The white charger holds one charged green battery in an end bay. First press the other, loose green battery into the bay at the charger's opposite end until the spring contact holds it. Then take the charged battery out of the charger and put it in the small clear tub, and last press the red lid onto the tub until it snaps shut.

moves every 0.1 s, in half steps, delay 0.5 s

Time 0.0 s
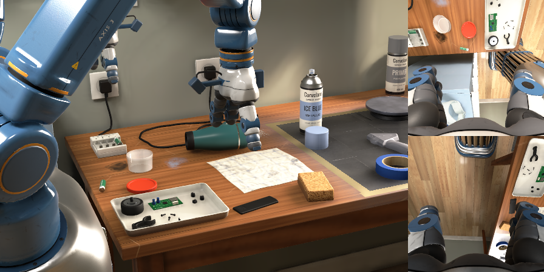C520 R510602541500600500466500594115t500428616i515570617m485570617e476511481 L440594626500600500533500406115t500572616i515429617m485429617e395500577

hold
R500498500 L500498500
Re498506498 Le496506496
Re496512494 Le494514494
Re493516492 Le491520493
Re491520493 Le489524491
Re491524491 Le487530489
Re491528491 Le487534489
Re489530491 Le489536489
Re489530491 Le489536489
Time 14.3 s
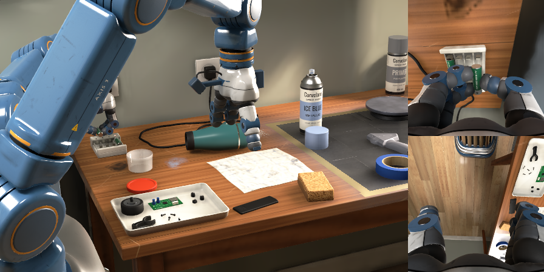C520 R510602541500600500466500594115t500428616i515570617m485570617e471529476 L420661701505600502406506467007t500516606i515487609m485487608e403592625

L498516500
L500514500
L500512498
Lm499508495
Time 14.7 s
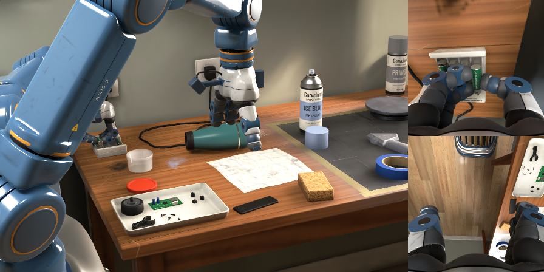C520 R510602541500600500466500594115t500428616i515570617m485570617e471529476 L420665702507600502406507467007t500516606i515487608m485486609e404596626

hold
hold
Lt500497498i500504498m500504497
Lt500500501i500501500m500500499
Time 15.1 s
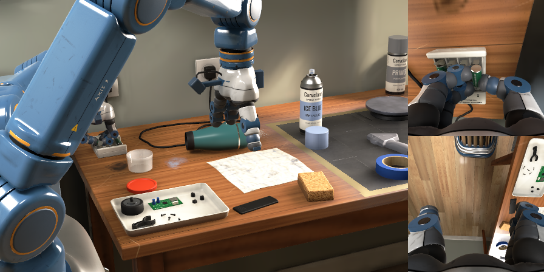C520 R510602540500600500466500594115t500428616i515570617m485570617e471529476 L420666702507600503406507467005t500515605i516487608m485487609e404598626

Lt500501500i500499500m500499500
Lt500502500i500499500m500498500
L500512498498500500500t500502500i500498500m500498500
Lm500498500
Lt500502501m500498500
hold
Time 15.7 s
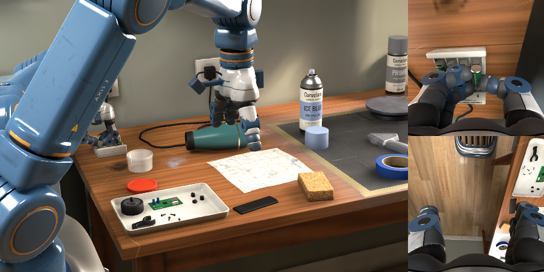C520 R510602540500600500466500594115t500428616i515570617m485570617e471529476 L420666702507600503406507467006t500515605i516486608m485486609e404598626

hold
Lt500501501
hold
L502496500
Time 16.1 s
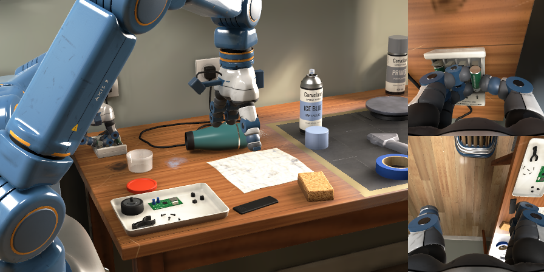C520 R510602541500600500466500594115t500428616i515570617m485570617e471529476 L420667702506600502406507467010t500517604i515484608m485484609e404599626

L502486500
L500476498i501500500
L498466498t500499499
L494468498500500502500t500499500i500499500m500498500
L486478495498500506500t500500501i500498500
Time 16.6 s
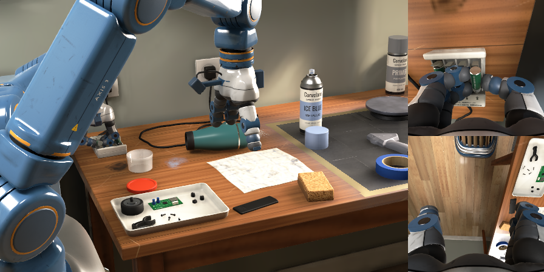C520 R510602541500600500466500594115t500428616i515570617m485570617e471529476 L420667702507600502406507467012t500518605i515484608m485484609e404599626

L477486494497500508500t500501502i499498501
L475488492497498508500t500502502
L481494493498498506500
hold
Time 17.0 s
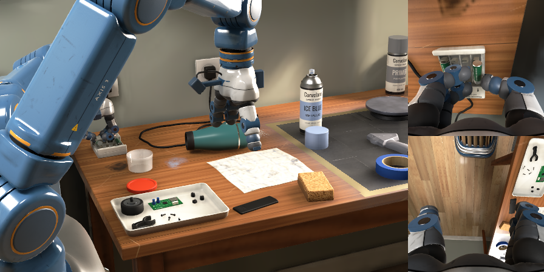C520 R510602541500600500466500594115t500428616i515570617m485570617e471529476 L419661702506600502406506467012t500518605i516484608m485483609e403593625

hold
hold
hold
hold
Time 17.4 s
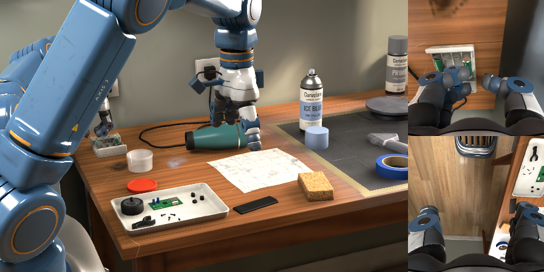C520 R510602541500600500466500594115t500428616i515570617m485570617e471529476 L415659700500600500406500466015t500519607i515482609m485482609e402590625

hold
L500494500t500501500i500499500m500499500
L500488500500498500500t500502500i500497500m500498500
L502486496500490500500
L502486494500480500500t500503500i500497500m500497500
L503490492500466500500t500503500i500497500m500497500
L505496490500454500500t500503500i500497500m500497500
L507500487500448500500t500504500i500496500m500496500e492480497
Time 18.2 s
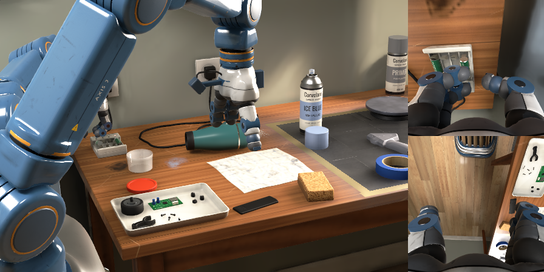C520 R510602541500600500466500594115t500428616i515570617m485570617e471529476 L415658700500600500406500466016t500520607i515482609m485481609e402589625

L507498487500448500500
L505498488500448500500t500504500i500496500m500496500
L507498489500448500500
L507498487500448500500t500504500i500496500m500496500
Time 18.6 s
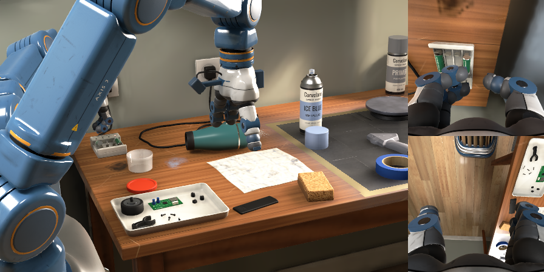C520 R510602541500600500466500594115t500428616i515570617m485570617e471529476 L416656699500600500415500447022t500523607i515479609m485479609e401584624

L507498487500450500500
L505498488500450500500t500504500i500495500m500495500
L507498489500448500500i500497500m500497500
L507500487500448500500t500505500i500495500m500495500
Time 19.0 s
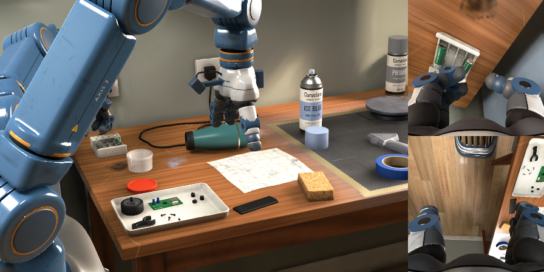C520 R510602541500600500466500594115t500428616i515570617m485570617e471529476 L417656696500600500443500418029t500527607i515475609m485475609e401580624

L505500488500448500500t500503500i500497500m500497500
L507498489500450500500t500505501i500495501m500495501
L507498487500452500500t500503500i500497500m500497500
L503498492500462500500t500503501i500496501m500496501
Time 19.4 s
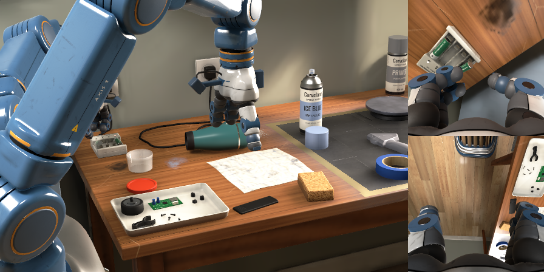C520 R510602541500600500466500594115t500428616i515570617m485570617e471529476 L419655693500600500479500402036t500530607i515471609m485471609e402575622

L504498494500474500500t500502501
L502500496500486500500
hold
hold
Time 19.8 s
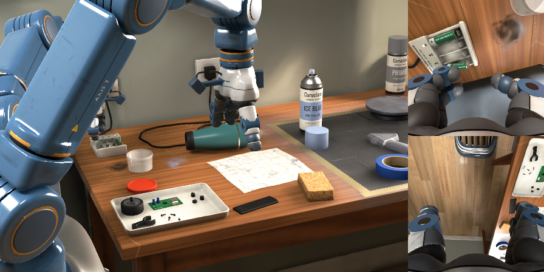C520 R510602541500600500466500594115t500428616i515570617m485570617e471529476 L420655691500600500518500402045t500534608i515467609m485467609e403572621

hold
hold
hold
L502510500506502502500
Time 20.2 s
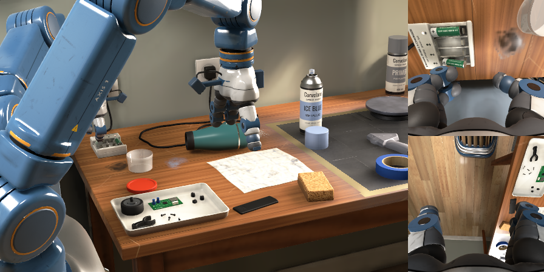C520 R510602541500600500466500594115t500428616i515570617m485570617e471529476 L421655690500600500535500406050t500537609i515464610m485465610e404571621

L508522497512502505500
L512530495519500507500
L514532497521500507500
L508526499514500505500
L504518502508500503500
L500512504
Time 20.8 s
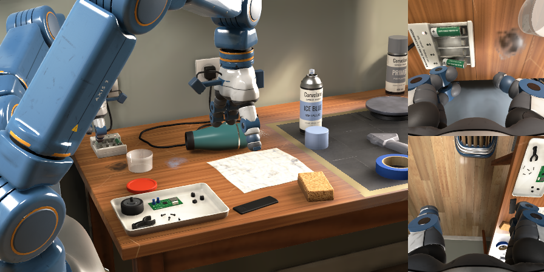C520 R510602541500600500466500594115t500428616i515570617m485570617e471529476 L421657690499600503534503406050t500537609i515464610m485464610e405569620

L498508506
L496506506
L496506506
L498506506
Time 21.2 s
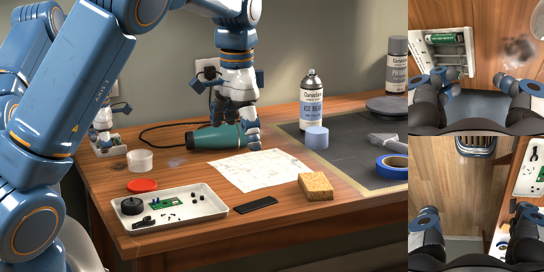C520 R510602541500600500466500594115t500428616i515570617m485570617e471529476 L424663689494599515534516407050t500537609i515464610m485464610e408567619

L498508504
L498508504
L500510502
L500512500
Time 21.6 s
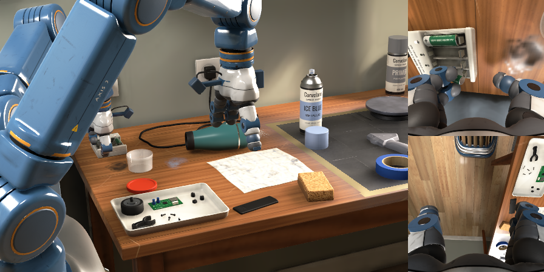C520 R510602541500600500466500594115t500428616i515570617m485570617e471529476 L423665691494599516534517407050t500537609i515464610m485464610e408570620

L500512500
L500510500i499500500
L502510498
hold
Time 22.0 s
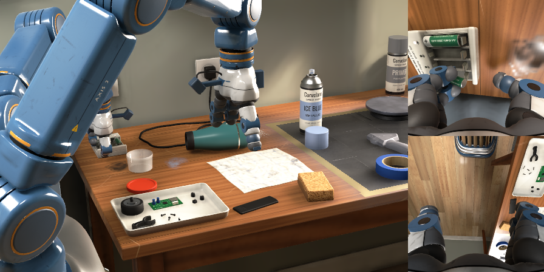C520 R510602541500600500466500594115t500428616i515570617m485570617e471529476 L423667692494599516534517407050t500537609i516464610m484464610e408572621

Lm502500501
L500508498i499500502
Lm503500501
hold
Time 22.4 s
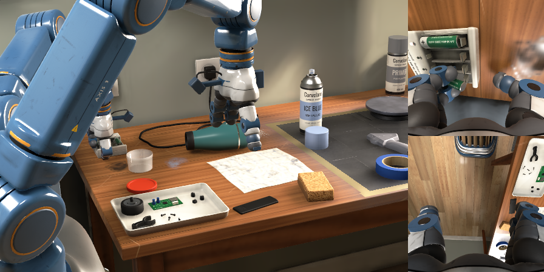C520 R510602540500600500466500594115t500428616i515570617m485570617e471529476 L423668692494598517534518408050t500537609i516464609m484464610e409572621

hold
L500506498m503500500
L500502500m504500500
L500500500i499500502
L500500502i499499502m504500499
L498500502
L498500504500502500500
Li498498501
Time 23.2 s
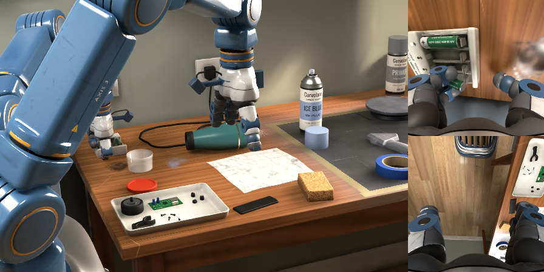C520 R510602541500600500466500594115t500428616i515570617m485570617e471529476 L423668692494598517534518408050t500537609i516465610m484464611e409572621

L498502504
hold
Li497498501
hold
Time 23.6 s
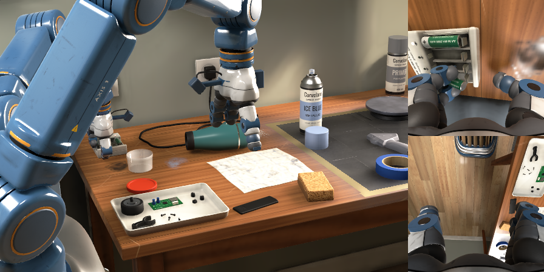C520 R510602541500600500466500594115t500428616i515570617m485570617e471529476 L423668692494598517533518407050t500537609i516465611m485464610e408572621

hold
L498498500i497497500
L498496500
L500492500i496497500m503500500
L500490502
